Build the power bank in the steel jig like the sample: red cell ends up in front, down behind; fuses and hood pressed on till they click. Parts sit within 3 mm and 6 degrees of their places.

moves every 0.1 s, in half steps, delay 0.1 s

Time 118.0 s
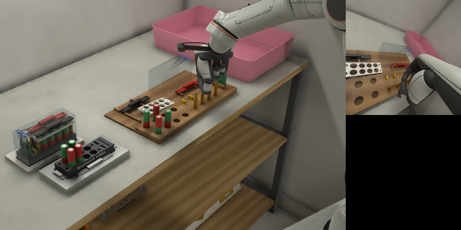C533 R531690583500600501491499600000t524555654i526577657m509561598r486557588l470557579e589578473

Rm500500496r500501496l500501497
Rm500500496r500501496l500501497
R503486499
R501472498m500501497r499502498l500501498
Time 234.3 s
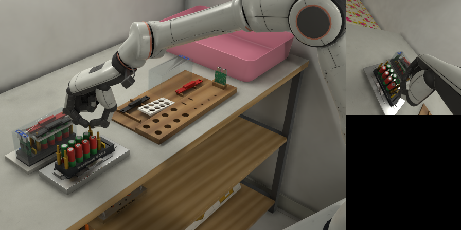C533 R453682518494600501402494519000t524555655i526576658m509564592r486560582l469559574e571582464

R503506499
R503506499
R503506499
R502506501
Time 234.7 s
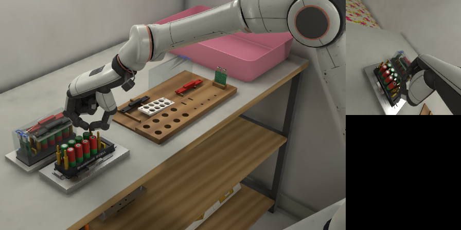C533 R453684518494600501402494519000t524555655i526576658m509564592r486560582l469559574e571582465

hold
hold
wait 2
R503500499t500503499i501496497
Rt500501500i500498499
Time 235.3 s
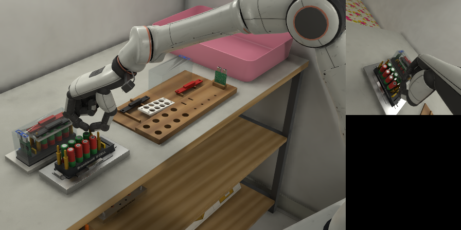C533 R453684518494600501402494519000t524555655i526576658m509564592r486560582l469559574e570583465

Rt500499500i500501500
R503498499
Rt500498500i500503501
Rt500496500i499506500m500499502r500499502l500499502
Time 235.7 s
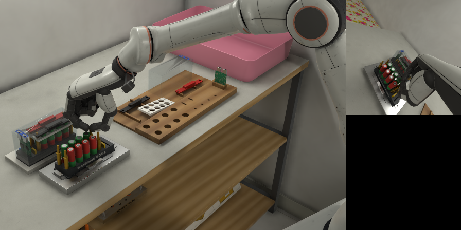C533 R453685518494600501402494519000t524554655i526577658m509564592r486560582l469559574e570583465

Rt500493500i499508499m500500503r500498506l500500504
Rt500496500m499500508r500499505l500499505
Rm500500504r499500505
Rm500501505r499501505l500500502
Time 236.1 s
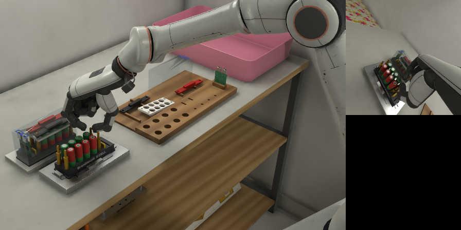C533 R453685518494600501402494519004t524548655i525585657m509563598r486558587l469558578e570583465

Ri500499500m500500503r500500503l500500502
R503488499r500500503l500500502
R504476500m500500503r500499502l500500502
R506458505500506500500m500500503r500499502l501500502
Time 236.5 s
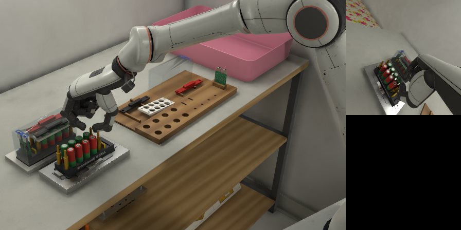C533 R453683518494600501402494519004t524549655i525585657m509563601r486558591l469557581e571582464

R512448512500516500500r500499502
R518448519499524497500m500499502l501499501
R523458526499532497500t501499500i500501500l500499501
R525470531499536497500t500493500i499507500m500499502l500499501
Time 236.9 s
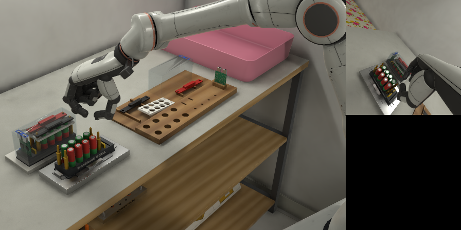C533 R456674521495600501405495532004t524549655i525585657m509562604r486557594l469557583e575579462

R527480532500536496500t499488501i498511500l501499501
R527486532502536496500t499490500l501499501
R526490529502536496500
R528492530500536496500
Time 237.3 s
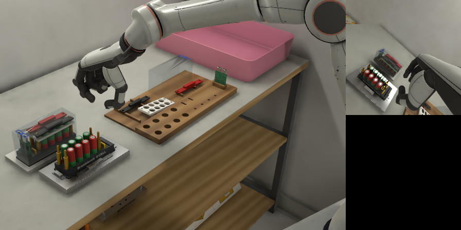C533 R461670528497600501418497557020t523537655i524595657m509561606r486557594l470556584e577578460

R527494532499536497500
R527498532499536497500
R527498532502536496500
R526500534502536496500
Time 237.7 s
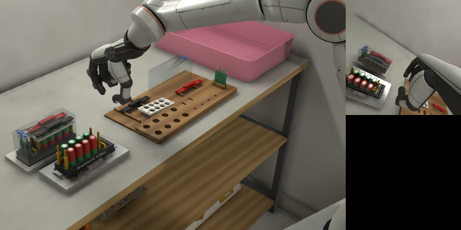C533 R466669535498600500436499577021t523537655i524596657m509561606r486557594l470555584e577578460

R526502534499536497500
R527504532499536497500
R528506530499536497500
R528508530499536497500
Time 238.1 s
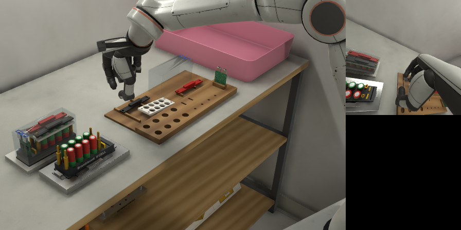C533 R472670542499600499459501591021t523537655i524596657m509561606r486557594l470555584e575579462

R527510532499538497500
R527510532499536497500
R528510530499536497500
R526514529499536497500
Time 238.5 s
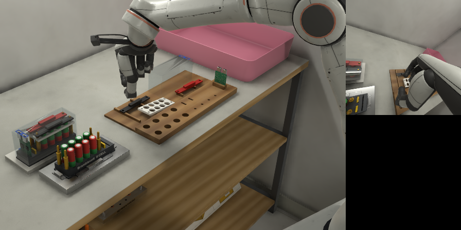C533 R477672549499600497485503599021t523537655i524596657m509561606r486557594l470555584e571582465

R526516529496536498500
R527518532496536498500
R527518532498536499500
R526520529498536499500
